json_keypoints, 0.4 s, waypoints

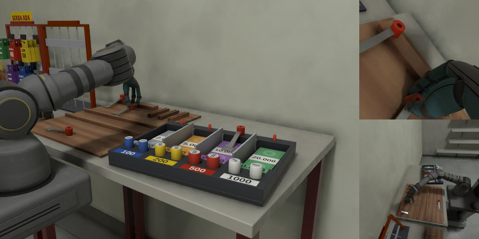R 601 211 25, -16 -3 -99, 98 12 -16, 12, tips 13 31 105, 19 54 106, 3 57 107. Base. Camera -235 -670 324, 76 59 -29, 61 -79 -1
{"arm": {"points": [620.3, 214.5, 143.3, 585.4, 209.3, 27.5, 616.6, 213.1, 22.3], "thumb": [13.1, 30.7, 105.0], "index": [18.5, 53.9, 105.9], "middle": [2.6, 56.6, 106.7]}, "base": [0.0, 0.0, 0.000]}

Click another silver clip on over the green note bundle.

{"arm": {"points": [621.0, 213.8, 154.7, 591.9, 209.4, 38.0, 611.5, 211.9, 34.7], "thumb": [12.4, 42.1, 101.0], "index": [18.5, 50.3, 105.3], "middle": [2.7, 50.3, 104.6]}, "base": [0.0, -0.1, 0.000]}
